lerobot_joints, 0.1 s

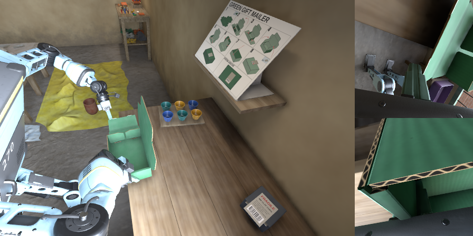R joints 110 26 -120 115 -140 69 -74, 476 -104 801, 49 0 -87, -2 100 -1, 9. L joints 75 79 -82 115 -79 40 -149, 390 297 804, 15 -57 -81, 16 -79 59, 0. Torso joints 430. Base. Camera 494 -507 1553, 26 67 -69, 95 -31 6
{"right_j1.pos": 110.0, "right_j2.pos": 26.4, "right_j3.pos": -119.9, "right_j4.pos": 114.9, "right_j5.pos": -140.0, "right_j6.pos": 68.6, "right_j7.pos": -74.0, "right_grip.pos": 8, "left_j1.pos": 74.9, "left_j2.pos": 78.6, "left_j3.pos": -82.5, "left_j4.pos": 114.8, "left_j5.pos": -78.5, "left_j6.pos": 39.6, "left_j7.pos": -148.6, "left_grip.pos": 0, "t1.pos": 430.3, "forward.pos": 0.0, "left.pos": 0.0, "turn_left.pos": 0.0}

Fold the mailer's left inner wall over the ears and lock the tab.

{"right_j1.pos": 108.6, "right_j2.pos": 25.8, "right_j3.pos": -120.8, "right_j4.pos": 113.9, "right_j5.pos": -142.9, "right_j6.pos": 68.6, "right_j7.pos": -72.8, "right_grip.pos": 4, "left_j1.pos": 78.0, "left_j2.pos": 79.3, "left_j3.pos": -80.0, "left_j4.pos": 118.5, "left_j5.pos": -79.7, "left_j6.pos": 43.6, "left_j7.pos": -142.8, "left_grip.pos": 0, "t1.pos": 429.7, "forward.pos": -0.1, "left.pos": -0.1, "turn_left.pos": 0.0}
